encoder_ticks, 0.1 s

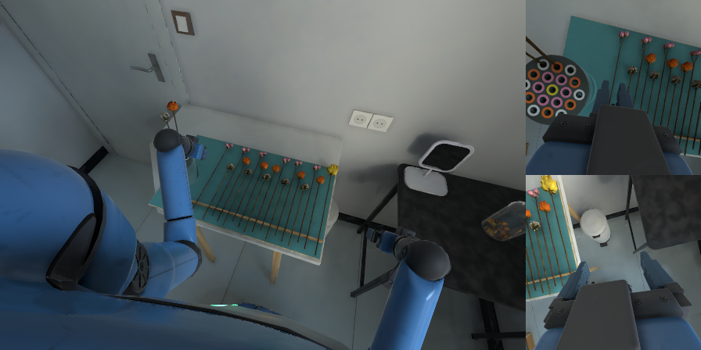R joints 1 -9 134 0 -93 0, 459 -220 179, 53 0 -85, 0 -100 0, 94. L joints 34 13 107 14 -89 -25, 545 457 176, 55 6 -84, 9 -100 -1, 18. Torso joints 737. Base. Head 22 54. Camera 98 27 834, 55 22 -81, 37 -93 0
2056,1943,3574,2049,993,2043,94,2429,2197,3262,2212,1031,1768,18,737,0,0,2048,2297,2663

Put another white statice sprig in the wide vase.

2056,1943,3574,2050,993,2043,94,2376,2230,3203,2152,972,1802,18,737,0,0,2048,2298,2663
